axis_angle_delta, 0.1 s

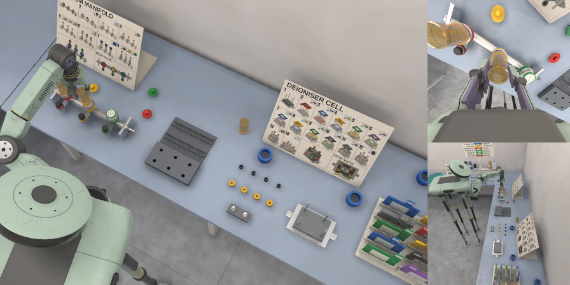R 677 236 178, 0 0 -100, 31 -95 0, 36. Base. Camera -63 -516 1771, 38 12 -92, 25 -97 -2

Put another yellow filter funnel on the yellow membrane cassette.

position: 0.0 0.0 -0.2; gripper: 3.1
base: 0.0 0.0 0.0
